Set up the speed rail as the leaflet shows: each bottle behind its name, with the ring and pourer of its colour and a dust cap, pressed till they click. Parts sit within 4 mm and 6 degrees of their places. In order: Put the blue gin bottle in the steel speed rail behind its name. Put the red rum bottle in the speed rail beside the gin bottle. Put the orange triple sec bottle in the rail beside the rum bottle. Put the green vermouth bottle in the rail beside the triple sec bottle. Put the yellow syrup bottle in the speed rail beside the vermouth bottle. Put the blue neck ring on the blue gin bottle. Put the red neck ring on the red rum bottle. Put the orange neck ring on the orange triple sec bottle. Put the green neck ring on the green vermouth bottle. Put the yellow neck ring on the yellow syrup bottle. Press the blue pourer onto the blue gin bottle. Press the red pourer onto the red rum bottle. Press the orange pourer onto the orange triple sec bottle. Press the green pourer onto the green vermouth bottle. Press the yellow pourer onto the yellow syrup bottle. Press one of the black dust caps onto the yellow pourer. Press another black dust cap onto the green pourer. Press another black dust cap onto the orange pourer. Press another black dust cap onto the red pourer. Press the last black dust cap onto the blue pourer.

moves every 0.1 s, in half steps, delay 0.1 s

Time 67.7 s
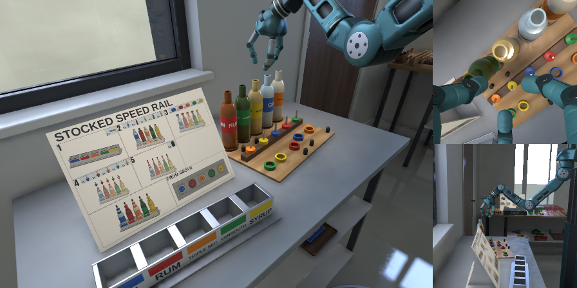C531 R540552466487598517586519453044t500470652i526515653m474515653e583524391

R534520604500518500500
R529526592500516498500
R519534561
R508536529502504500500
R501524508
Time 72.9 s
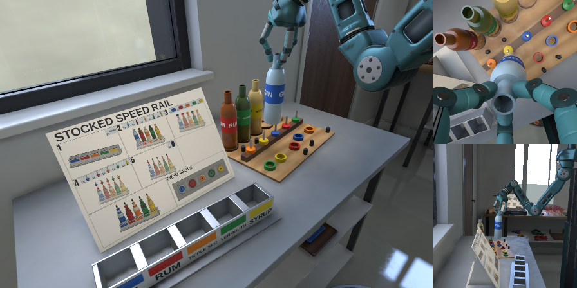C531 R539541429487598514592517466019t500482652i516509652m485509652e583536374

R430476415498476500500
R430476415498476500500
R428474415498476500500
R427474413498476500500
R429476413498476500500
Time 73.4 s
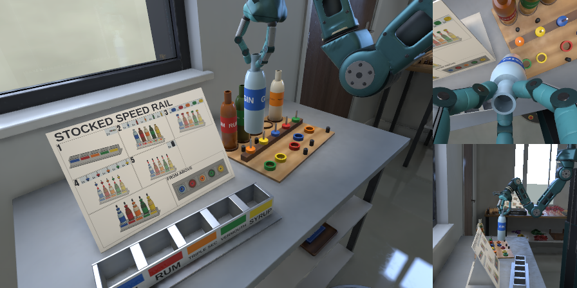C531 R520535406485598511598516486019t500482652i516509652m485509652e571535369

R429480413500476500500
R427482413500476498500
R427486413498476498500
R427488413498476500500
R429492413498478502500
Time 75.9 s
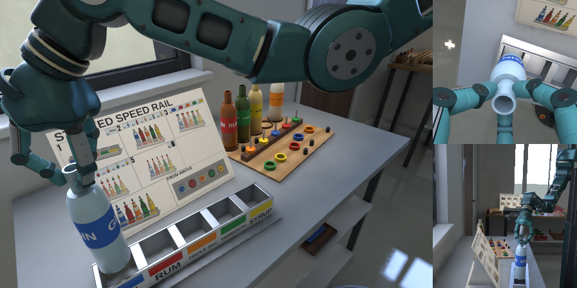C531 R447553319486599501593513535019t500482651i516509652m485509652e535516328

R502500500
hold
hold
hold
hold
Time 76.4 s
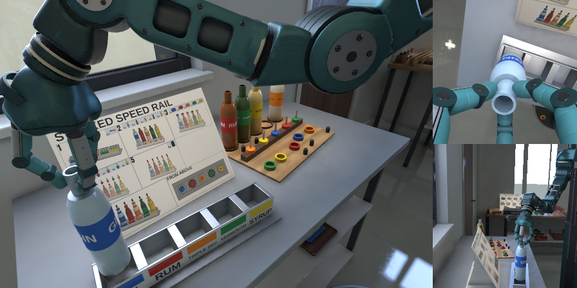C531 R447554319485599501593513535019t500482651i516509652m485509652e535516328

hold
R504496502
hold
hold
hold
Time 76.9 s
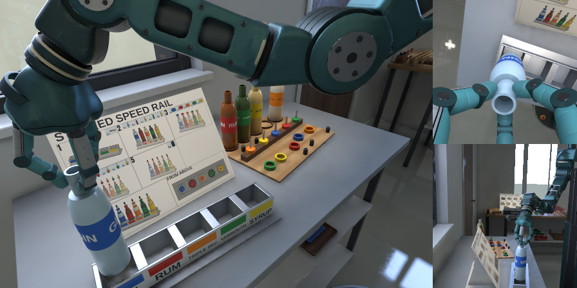C531 R447554319485599501593513535019t500482651i516509652m485509652e535517328

R500502498
R500506498
hold
R502498500
hold
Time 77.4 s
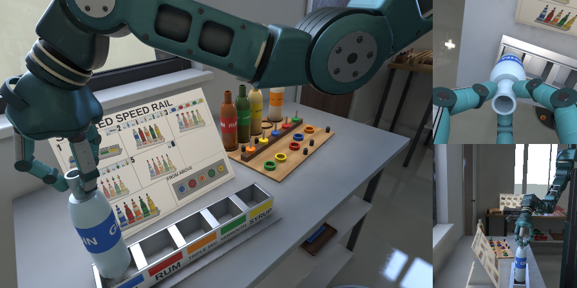C531 R447555319485599501593513535019t500482651i516509652m485509652e535517328

hold
R500504502
R498516502
R498534502
R500546502
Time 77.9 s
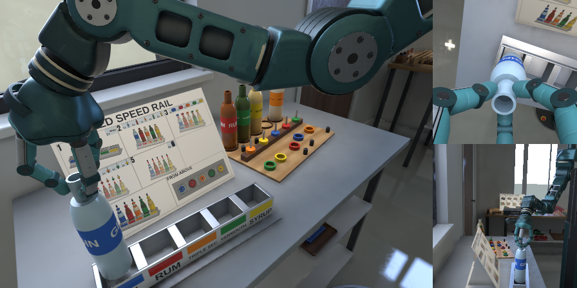C531 R446559319485599501593513535019t500482651i516509652m485509652e536517328

R502556502
R502554500500500500500
R502542500
R502526500
R502512500
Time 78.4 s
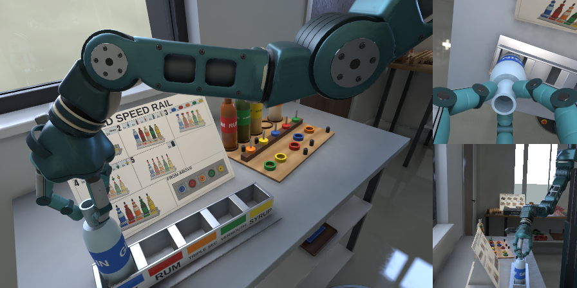C531 R446572319486599501593513535019t500482651i516509652m485509652e537518328

hold
hold
hold
hold
R502498498
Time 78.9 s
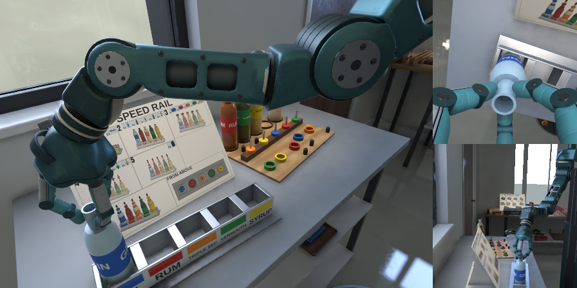C531 R446573319486599501593513535019t500482651i516509652m485509652e537519328

hold
R502498498
R500500500
R500506500t500509496i487493493m513493493
Rt500503499i495497498m505498498
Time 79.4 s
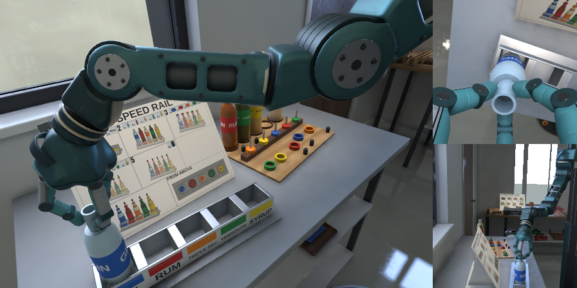C531 R446573319485599501593513535019t500482651i516509652m485509652e537518328

R502502502t500499500i501500500m499500500
R502500502t500499500i501501500m499501500
R500498502t500498500i501501500m499501500
R500484500t500498500i502501500m498501500
R500464502t500494500i505503500m494503500
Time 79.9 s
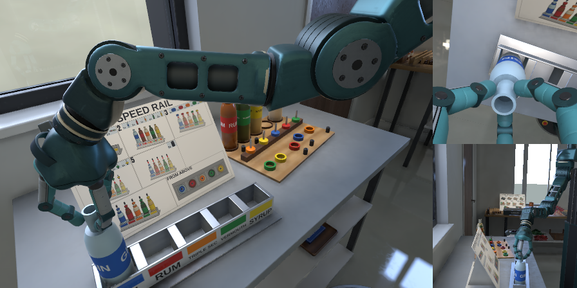C531 R446572319486599501593513535025t500479652i518510652m482510653e537519328

R502434506t500492500i508504500m490506499
R507418518500498500500t500493500
R521432545500492498500m496502500
R534462576500486496500i502501500
R541486599500482496500
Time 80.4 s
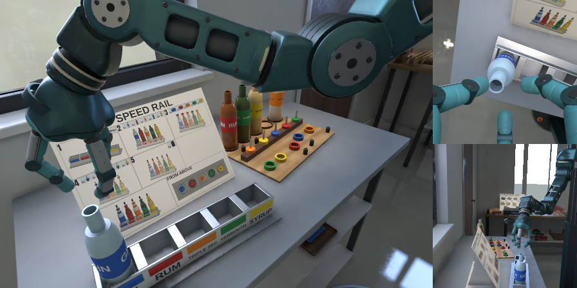C531 R450557327486599500591513540043t500471652i526515652m473515652e538520333

R544496605500480496500
R548500607500480494500
R550498607500482494500
R550496605t500499500
R552494602502500496500
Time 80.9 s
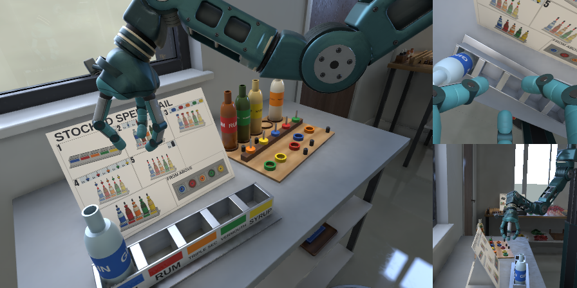C531 R463556355489599498584510553044t500470652i526515652m474515652e543524349

R552492600502506496500
R552490600500506496500
R554490602500506496500
R556490602502506494500
R556490602502508494500
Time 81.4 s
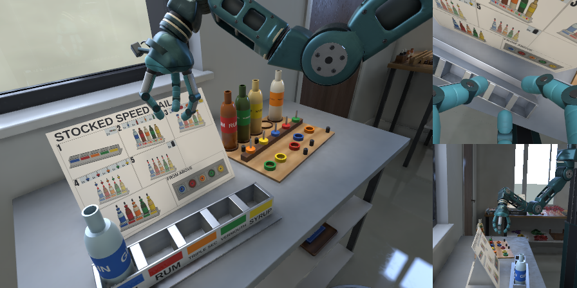C531 R477553381492600499587507549044t500470652i526515652m474515652e549525361

R554490600500508496500
R554490600500506496500
R554490600500506496500
R554490600502506496500
R554490602502506496500
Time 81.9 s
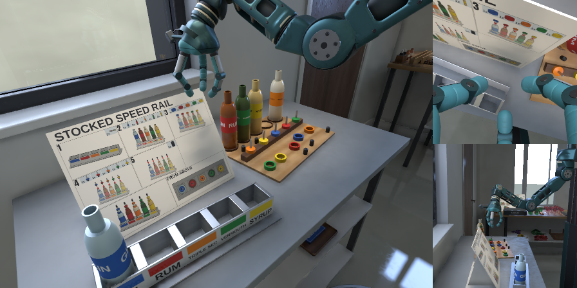C531 R491551407495600499590505543044t500470652i526515652m474515652e555521375

R552494602502508496500
R548500603500510496500
R542510605500518496500
R536520606500528496500
R529534594502530498500
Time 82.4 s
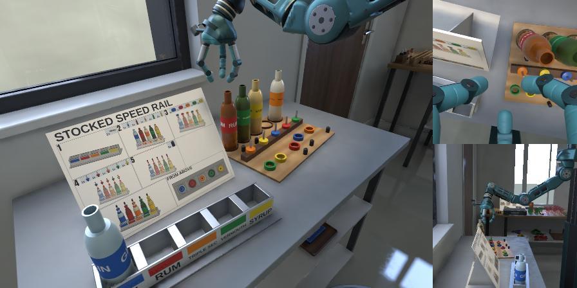C531 R503552434499600499595501531044t500470652i526515652m474515652e559511389

R522544579502526498500
R514546547502516498500
R503540520
R498526502
hold
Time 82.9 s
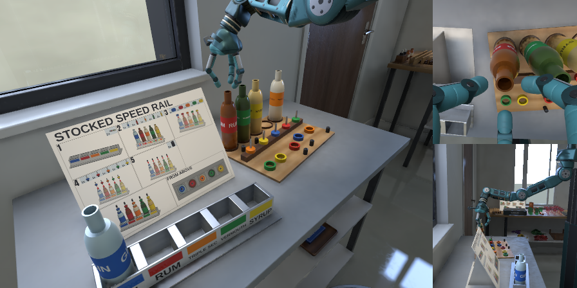C531 R506562445500600500598500519044t500470652i526515652m474515652e561506394

hold
R500500500
hold
R500502500t500502500i498499500m502499500
R500508500t500504500i496498500m504498500
R502518500
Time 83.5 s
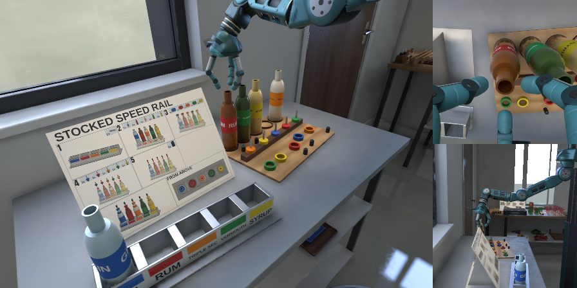C531 R506563445500600500598500519040t500472652i525514652m475514652e561506394

R502532502t500504500i496498500m504498500
R500544502t500500501i499499500m501499500
R500540500t500505498i493496497m507496497
R500528500t500501500i499499500m501500500
R500514500t500505499i493496498m506496498
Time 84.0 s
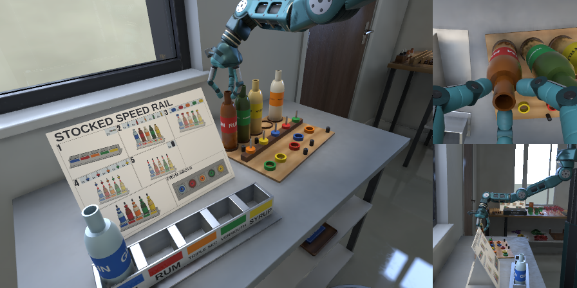C531 R506572445500600500598500519028t500477651i519511651m481511651e560505395

R500502500500500502500t500499501i502501501m498501501
Rt500502499i497498499m503498499
R500500500t500500501i500500502m499500502
Rt500503501i498499501m501499501
Ri498499501m502499501
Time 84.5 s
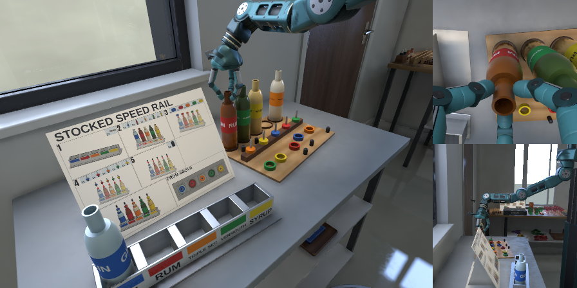C531 R506572445499600500598501519025t500478652i517510652m482510652e561505395

Rt500504500i496498500m504498500
Rt500499500i499500500m504498500
Rt500505498i494496497m506497497
Rt500511495i487493493m512493493
hold
R500498500
R500490500
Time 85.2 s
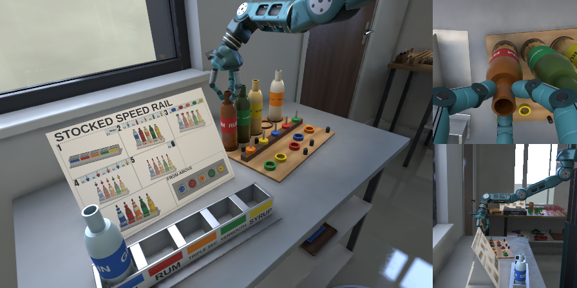C531 R506572445499600500598501519020t500481652i515509652m485509652e561505395

R500478500
R500456500i487492493m512493494
R500434498t500512494i485491491m513492492
R505414486t500513494i484490490m515491491
R510410471t500514494i484490490
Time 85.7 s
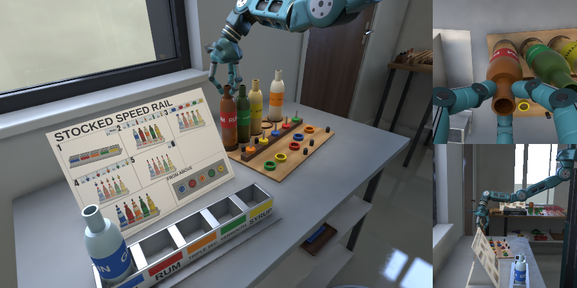C531 R506563445499600500598501519020t500481652i515509652m485509652e562508393

R518426447500494500500
R524448424500488498500m516491491
R531472403500486498500
R532486391498486498500
R528496388498490500500
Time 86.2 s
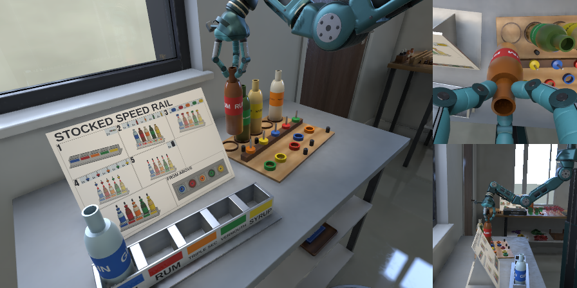C531 R512549428499600501597500526019t500481652i515509652m485509652e565523383

R518498386498494500500
R500500386498504498500
R483498385498516498500
R468498388498520498500
R456496393498516500500
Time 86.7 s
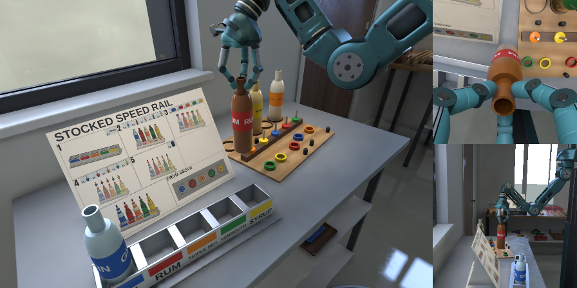C531 R513549399500600500597500523019t500481652i515509652m485509652e566534366

R444494400500506500500
R439494404500498500500
R435494409498494500500
R433492409498494500500
R431492409500494502500
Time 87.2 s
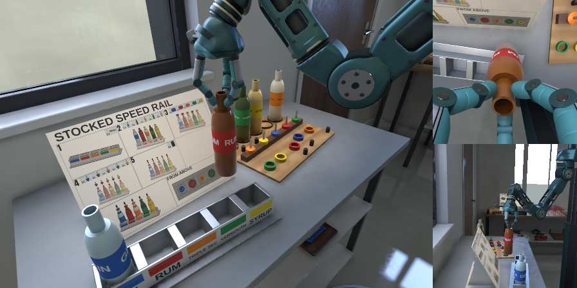C531 R498549374500600500598500520019t500481652i515509652m485509652e558534354

R431492409500494502500
R433492411500494502500
R431490411500494502500
R433492411500494500500
R433492411500492500500
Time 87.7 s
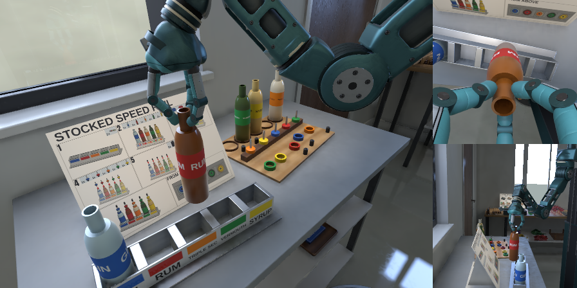C531 R479548350500600500597500526019t500481652i515509652m485509652e547529343

R440492416
R447492428500496502500
R460498447498496502500
R473508464
R487520483500498502500
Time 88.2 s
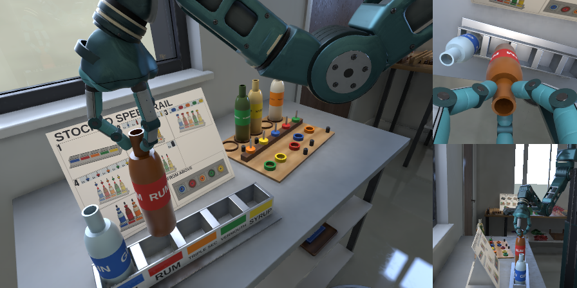C531 R465548332501600500595500530019t500481652i515509652m485509652e540522335

R496524494
R502522500i485490491
R502516500
R502512500
R502510502
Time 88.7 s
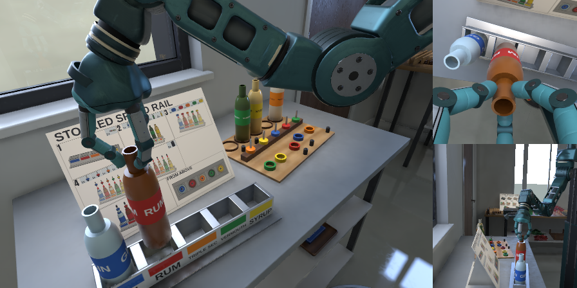C531 R464554330500600500595500531019t500481652i515509652m485509652e541524334

hold
hold
hold
R500500498i485490491m516490490
R498504496i485490491m516490490
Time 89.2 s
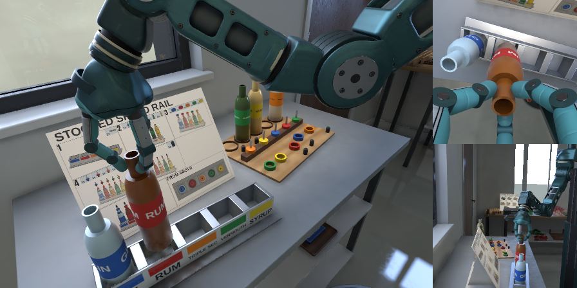C531 R464556331500600500595500531019t500481652i515509652m485509652e542524334

R498510496i485490491m516490490
R498516498i485490491m515490490
R500530500i485490491
R500544500i485490491m515490491
R502552500i485490491m515490491
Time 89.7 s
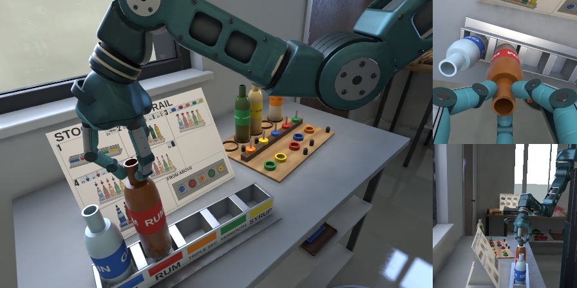C531 R463561330500600500595500531019t500481652i515509652m485509651e543526334

R502550500i485490491m515490491
R502538500i485490491m515490491
R502524500i485490491m515490491
R500508500i485489491m515490491
Ri485489491m515490491
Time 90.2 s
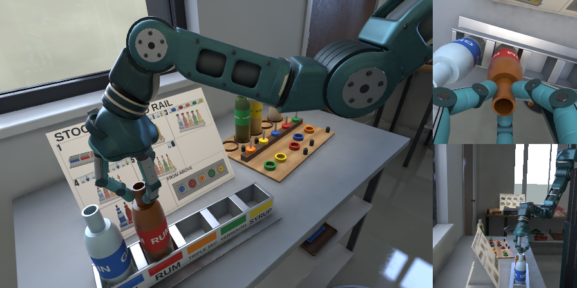C531 R463572330500600500595500531019t500481652i515509652m485509651e545528334

Ri485489491m515490491
Ri485489491m515490491
Ri485489491m515490491
R502498502i485489491m515490491
Ri485489491m515490491
